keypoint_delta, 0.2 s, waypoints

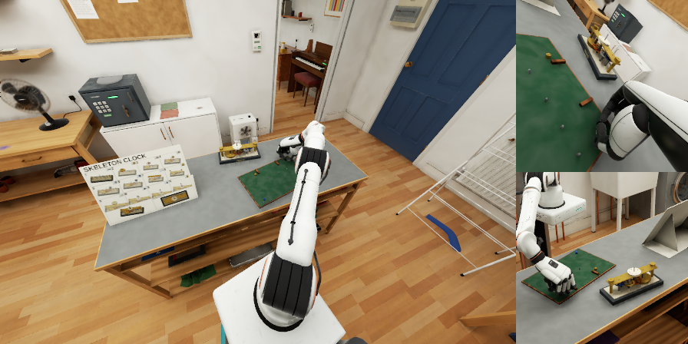R 184 764 862, 0 100 0, -83 0 55, 0, tips 24 52 155, 26 78 157, 9 64 89, -14 60 80, -31 60 72. Camera 783, 0 72 70, 100 0 0

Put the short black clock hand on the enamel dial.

R470450510500500500500500500t501507497i501493496m500499501r500500500l501499501
